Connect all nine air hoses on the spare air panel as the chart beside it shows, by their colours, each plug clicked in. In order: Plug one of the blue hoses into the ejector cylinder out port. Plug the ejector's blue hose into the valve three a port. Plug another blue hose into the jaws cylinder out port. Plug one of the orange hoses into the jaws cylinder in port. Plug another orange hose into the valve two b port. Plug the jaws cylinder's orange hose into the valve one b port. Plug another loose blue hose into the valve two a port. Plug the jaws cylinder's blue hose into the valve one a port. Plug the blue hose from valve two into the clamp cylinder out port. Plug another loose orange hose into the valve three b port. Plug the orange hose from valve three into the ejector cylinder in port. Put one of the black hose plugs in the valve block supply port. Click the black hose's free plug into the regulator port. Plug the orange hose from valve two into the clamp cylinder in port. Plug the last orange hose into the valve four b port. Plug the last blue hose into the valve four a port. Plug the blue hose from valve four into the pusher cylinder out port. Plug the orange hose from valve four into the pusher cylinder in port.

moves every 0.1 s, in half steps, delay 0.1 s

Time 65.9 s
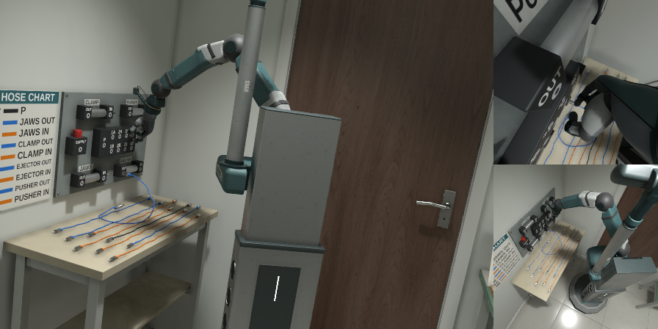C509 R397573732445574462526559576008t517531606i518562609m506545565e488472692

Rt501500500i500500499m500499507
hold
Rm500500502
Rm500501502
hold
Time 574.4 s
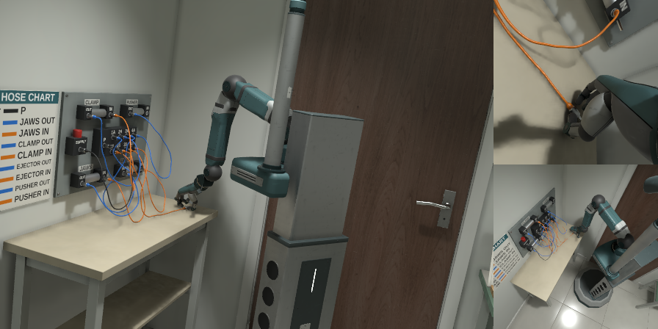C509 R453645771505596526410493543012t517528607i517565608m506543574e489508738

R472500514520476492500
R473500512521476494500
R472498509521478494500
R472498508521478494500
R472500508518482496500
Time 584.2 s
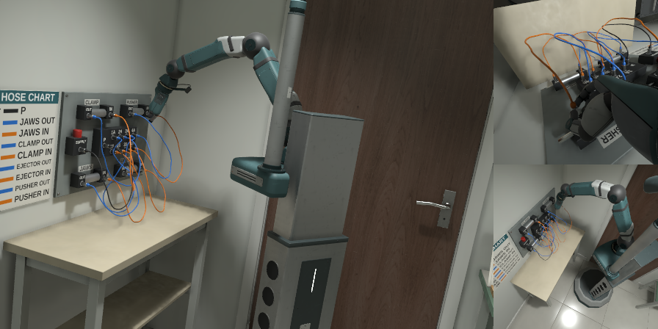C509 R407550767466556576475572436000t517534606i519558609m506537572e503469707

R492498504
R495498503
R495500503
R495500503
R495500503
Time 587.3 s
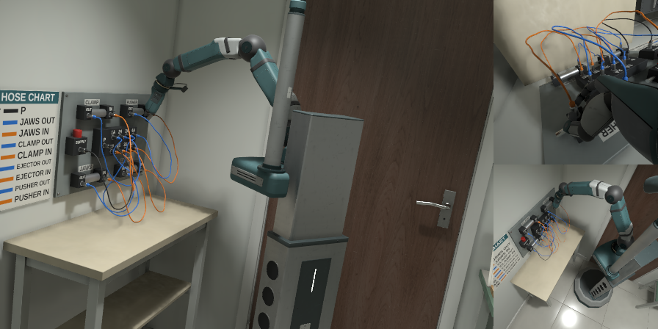C509 R404549768466556576475572436007t518530607i518563608m506542569e500471708

R502500501m500501504
R509500499
R515500494
R515500492
R513500494
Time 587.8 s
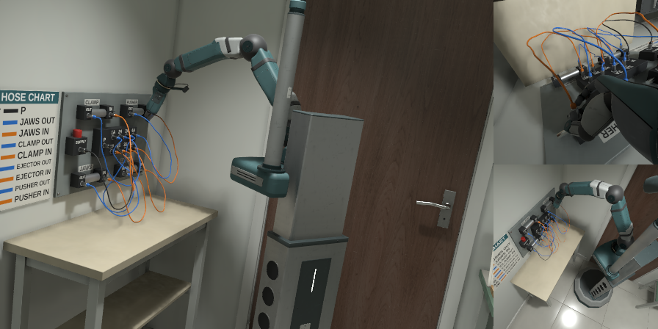C509 R406550767466556576475572436007t518532606i518563608m506543574e502469707

R509502497
hold
hold
hold
R502502501
R504502501
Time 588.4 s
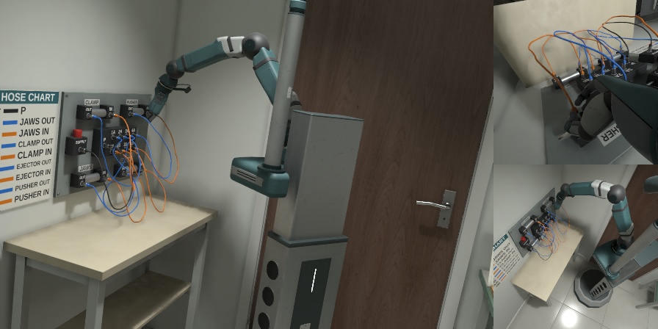C509 R408550767466556576475573436007t518532606i518563608m506543574e503468706

R504502501
hold
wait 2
Rt500504500i500495500
hold
R499498502i501495500
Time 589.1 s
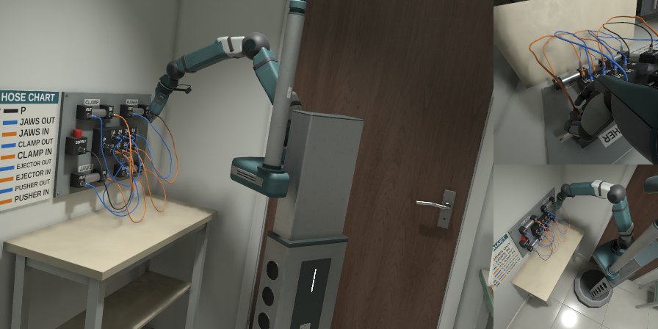C509 R408550767466556576475573436004t518533606i518561608m506543574e503468706

Rt500498500i501495500
Rt500497500i501495500
Rt500500499i500498499
Rt501506497i501497497m500500498
Rt501510495i501494495m500500497
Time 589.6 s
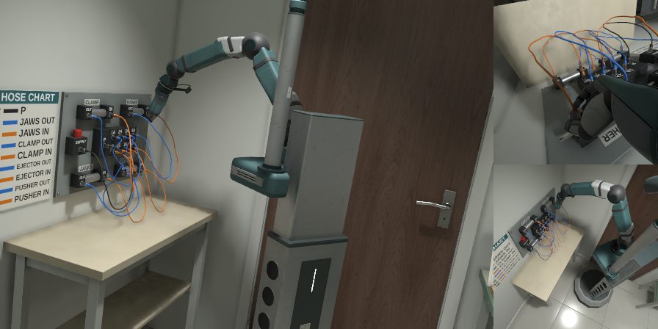C509 R408550767466555576475573436002t518533606i519556608m506543574e503468706

Rm500500497
Rt501509496i501492496m500500497
Rm500500497
R500498500t501509496m500500497
R496498499i502491495m500500497
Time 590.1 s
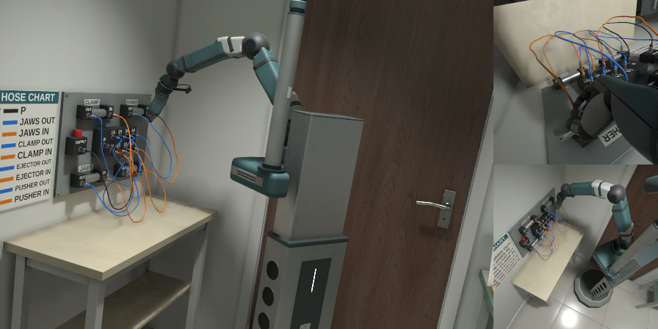C509 R408550767466556576475573436000t518535606i519556608m507543569e503468706

R494496500
R491496501m500500497
R491498503
hold
R492498504m500501498
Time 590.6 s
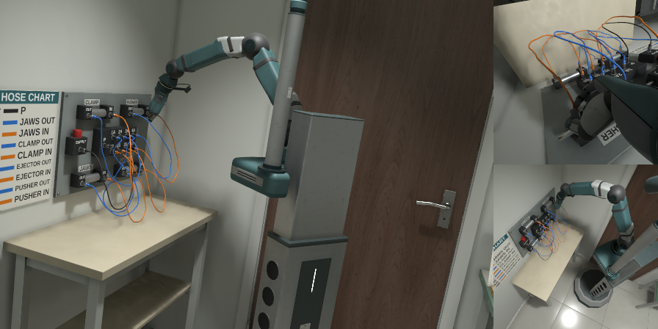C509 R408549767466556576475572436000t519535605i520556608m507543565e503469707

hold
hold
R490498505t501513493i502487492
R487498506t501516491i502485490m500501500
R482498509i503484490
R480496510
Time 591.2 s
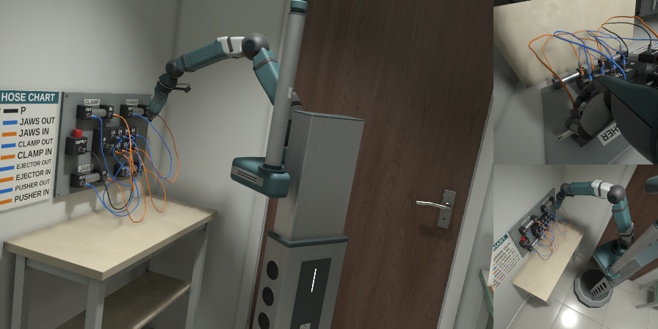C509 R407549767466556576475572436000t519535605i519556607m507545563e502469707

R477496511
R475496513
R480496510
R484496509
hold
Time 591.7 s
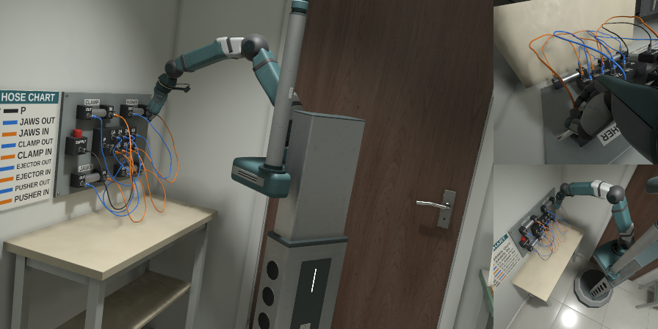C509 R407550767466556576476572435000t520535605i519556607m507545563e502469707

hold
R486496510
hold
R484494511
R481494513
R478492516
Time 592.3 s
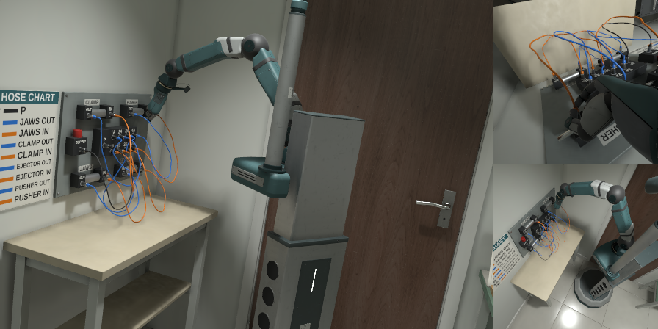C509 R407550767466556576476572435000t519535605i519556607m507545563e502470707

R475492517
R475492517
hold
R481494513
R481498513
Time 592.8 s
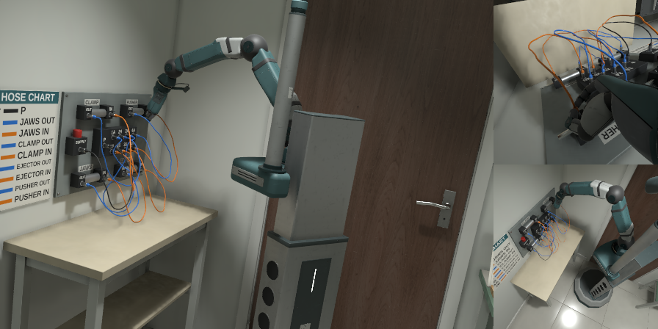C509 R406550767466556576476573435000t519535605i519556606m507545563e501470707

hold
hold
R480498508
R479496506
R479494506
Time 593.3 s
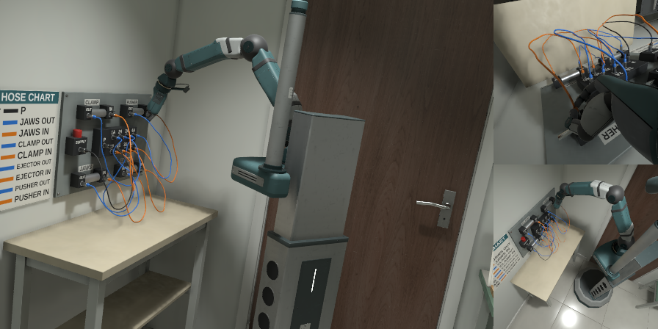C509 R406550767466556576476572435001t519535605i519556606m507545563e501470707

R479490506
R480492508
R484494509
R487494508
R489494507
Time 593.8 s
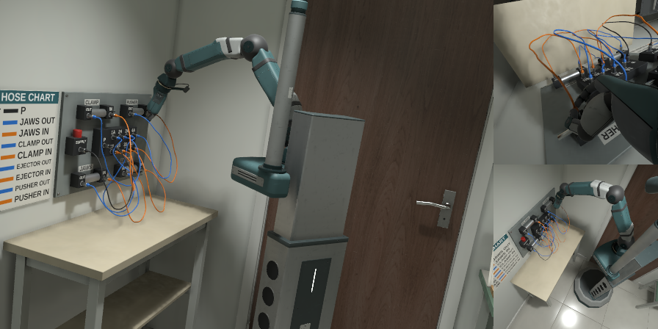C509 R406550767466556576476572435000t519535605i519556607m507545563e501470707

R490494505
hold
hold
R499494504t500515492i503486492m500500499
R506496500t500513493i502488493
R506496500t500512494i502488494
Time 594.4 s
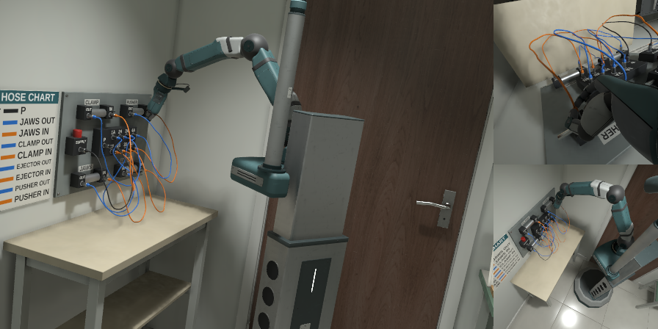C509 R406549767466555576475573436000t519535606i519556608m507545563e502469707

Rt501511494i502489493
Rt501510495i499491494
R501498498t501510495i499490494
hold
Ri501491495
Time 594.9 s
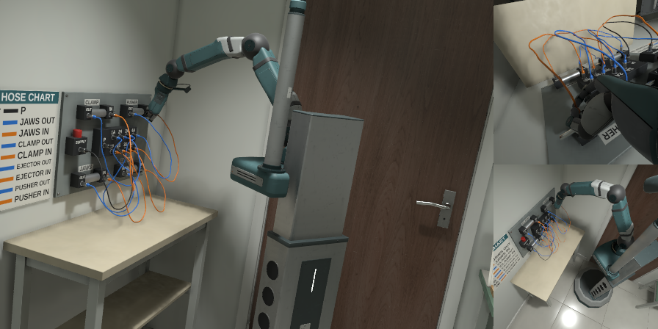C509 R407549767466556576475573436000t519538605i522552607m507545562e503469707

Ri497493496
Ri496494497
hold
Rt500509496i498492495
hold
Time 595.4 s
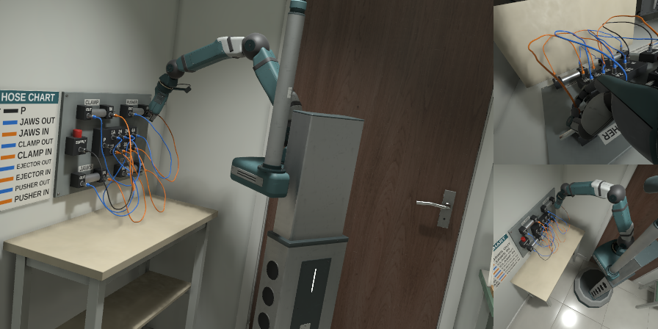C509 R408549767466556576475573436000t518538605i521552608m507545562e503469707

hold
hold
Ri496493496
Ri496494496
hold
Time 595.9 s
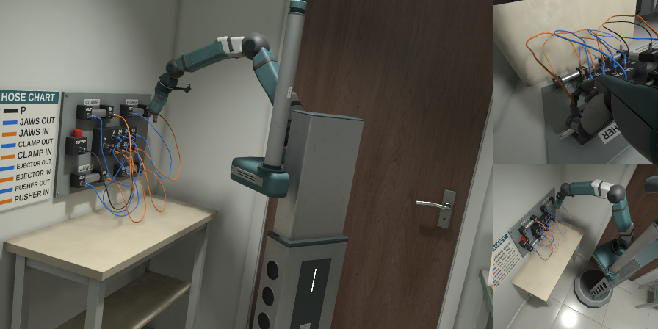C509 R407549767466556576475572436000t519538606i524551607m507545562e503469707

Rt500509495i497493495
Ri499491494
hold
hold
hold
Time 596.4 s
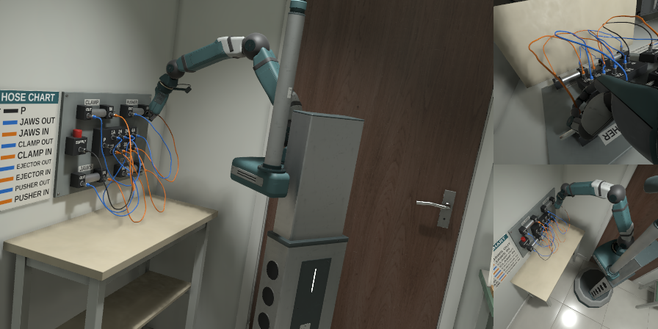C509 R408550767466556576475573436000t518538605i519552608m507545562e503469707

hold
hold
hold
Rt501508497i501493496m500500501
Rt500498500i499504499m500499505
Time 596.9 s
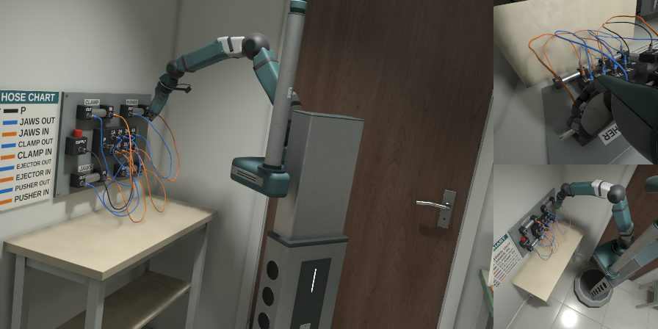C509 R408550767466556576475573436000t518538605i519552608m507545562e503469707

Rt499487501i498517500m500498508
Rt499482501i497521500m500499506
Rt499483501i498520500
Ri499509500m500500505
Rt500497500i500502500
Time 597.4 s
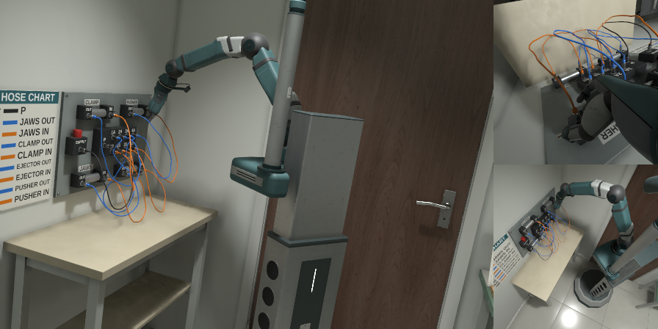C509 R407549767466555576475573436025t516520607i516576608m507544571e503469707

hold
hold
hold
R503496497
R506490487
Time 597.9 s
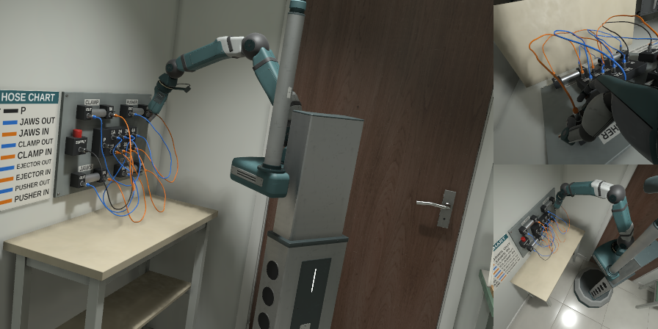C509 R407549767466556576475572436025t517519607i517574608m507543574e503468706

R514484477500498500500
R525480468
R533482465497504503500
R535486463492516510500
R535490463490524516500
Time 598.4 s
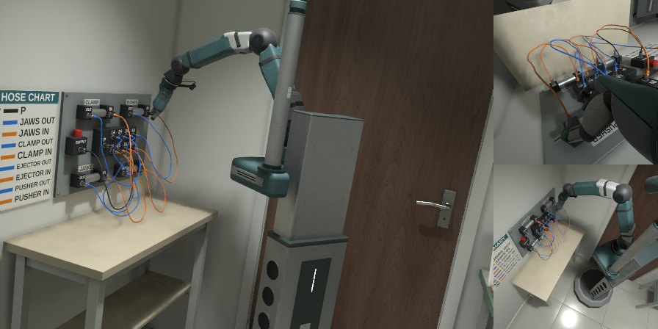C509 R414545759467556576469570435025t517519607i517574608m507543574e511462701

R535492465488526517500
R532492467488526517500
R532492468486526516500
R532494467485526518500
R530494466485526518500
